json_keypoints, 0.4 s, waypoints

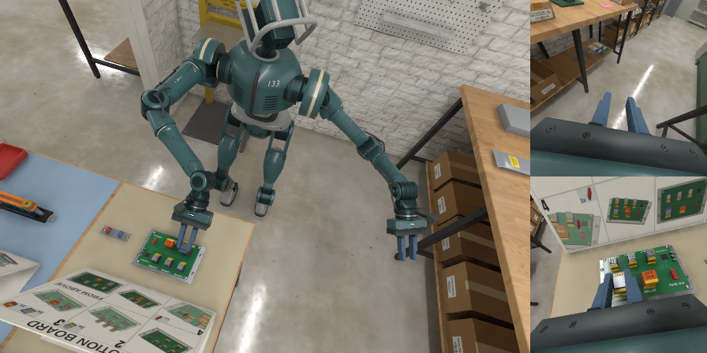R 694 -40 75, 76 -2 -65, -1 -100 2, 21. L 526 642 121, 77 33 -55, 40 -92 1, 27. Base. Camera 910 168 888, -56 -4 -83, -27 95 13
{"right": {"points": [603.3, -37.5, 153.5, 694.3, -19.6, 74.7, 693.9, -60.2, 75.5]}, "left": {"points": [434.3, 601.8, 186.8, 535.9, 620.5, 121.5, 517.0, 663.3, 121.1]}, "base": [0.0, 0.0, 0.000]}

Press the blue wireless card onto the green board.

{"right": {"points": [593.8, -35.1, 138.6, 693.5, -27.5, 71.5, 693.2, -47.5, 71.9]}}
